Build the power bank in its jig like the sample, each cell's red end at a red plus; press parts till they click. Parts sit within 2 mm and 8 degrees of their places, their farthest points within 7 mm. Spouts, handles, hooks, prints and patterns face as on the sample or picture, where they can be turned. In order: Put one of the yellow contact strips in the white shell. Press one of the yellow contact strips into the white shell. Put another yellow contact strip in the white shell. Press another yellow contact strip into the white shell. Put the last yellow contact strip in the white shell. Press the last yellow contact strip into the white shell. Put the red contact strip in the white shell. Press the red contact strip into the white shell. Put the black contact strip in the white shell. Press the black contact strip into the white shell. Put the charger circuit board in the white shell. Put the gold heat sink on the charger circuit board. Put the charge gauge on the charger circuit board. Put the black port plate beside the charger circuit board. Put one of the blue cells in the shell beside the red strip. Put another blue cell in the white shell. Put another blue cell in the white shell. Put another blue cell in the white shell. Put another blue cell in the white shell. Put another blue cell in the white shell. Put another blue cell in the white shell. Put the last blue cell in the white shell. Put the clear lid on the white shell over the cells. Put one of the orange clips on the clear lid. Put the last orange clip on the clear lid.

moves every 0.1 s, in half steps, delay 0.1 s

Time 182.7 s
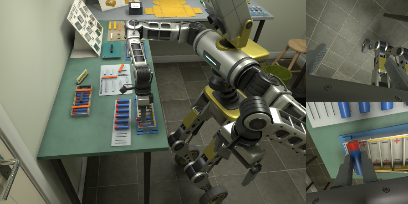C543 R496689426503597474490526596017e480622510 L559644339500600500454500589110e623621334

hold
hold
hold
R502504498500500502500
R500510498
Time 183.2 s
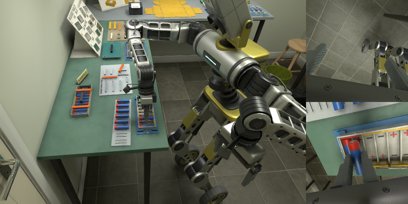C543 R497690427503597474490526596017e480622510 L559644339500600500454500589110e623621334

R500518500
R500522500
R500522500
R498518500
R500510500
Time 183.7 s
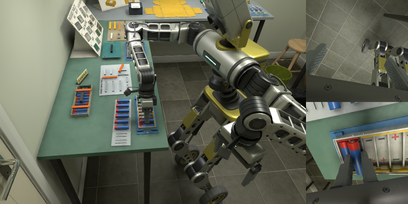C543 R497694427502597474490526596017e480624509 L559644339500600500454500589110e623621334

hold
R500500500
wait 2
R500500500500500500510
R500500500500500500505
hold
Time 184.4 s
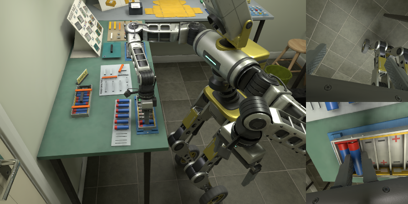C543 R497696427502597474490526596026e480625509 L559644339500600500454500589110e623621334

hold
hold
hold
R500490500
R500478500
R494462499
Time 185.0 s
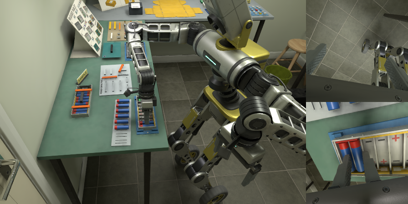C543 R497693427502597474490526596022e480624509 L559644339500600500454500589110e623621334

R482454496504500500504e500466496
R447468486514502502500
R412492475524504501500
R399506472528504501500
R402510474526504503500
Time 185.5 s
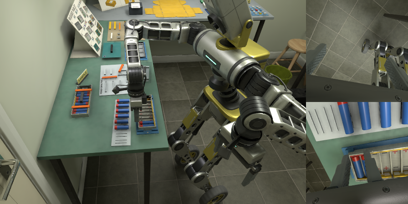C543 R480687422501599489492511599026e480619499 L559644339500600500454500589110e623621334

R426508481520504502500
R453506488514502502500
R476504495
hold
hold
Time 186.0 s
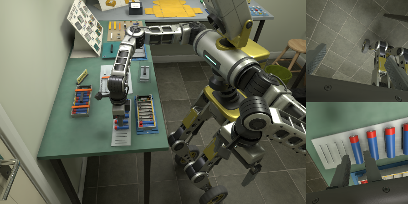C543 R468689419500600500494500600026e482620489 L559644339500600500454500589110e623621334

hold
R500516500
R500530500
R500532498
R500526498
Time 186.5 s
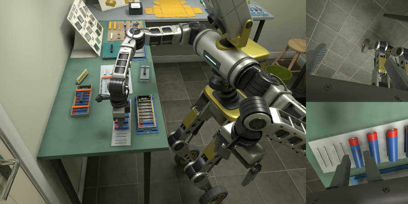C543 R468693419500600500494500600026e482622489 L559644339500600500454500589110e623621334

R500520500
R500518500
R500512500
hold
hold
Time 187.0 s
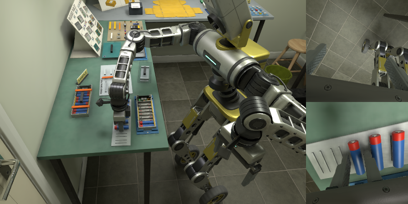C543 R468697419500600500494500600026e482625488 L559644339500600500454500589110e623621334

R500498500500502500474
hold
R500500500
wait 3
R500490500
R500476500
